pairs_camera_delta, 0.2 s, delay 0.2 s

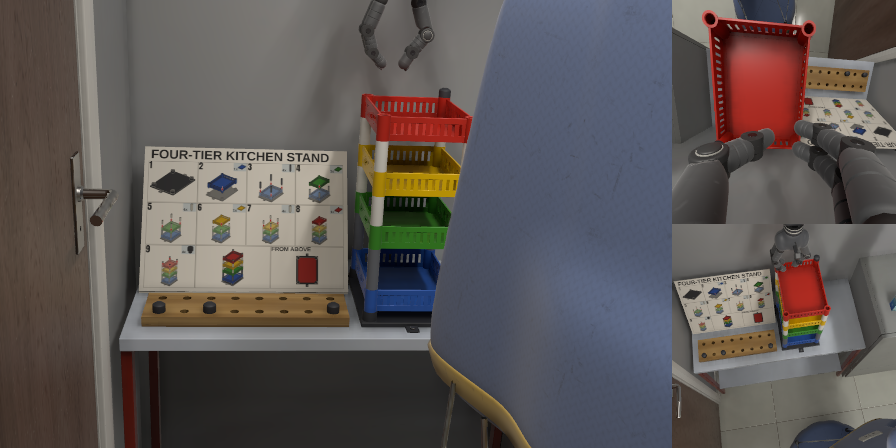R 107 -315 1482, -10 95 31, -99 -7 -12, 24, tips 0 -24 176, 15 23 178, -15 22 178. Camera 641, 5 -95 -31

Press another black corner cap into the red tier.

position x=-100 y=+40 z=-47 rotation rx=-0.2 ry=-0.2 rz=+0.3 grip=-1 thumb thumb_x=+0 thumb_y=+0 thumb_z=+0 index index_x=+0 index_y=+0 index_z=+0 middle middle_x=+0 middle_y=+0 middle_z=+0
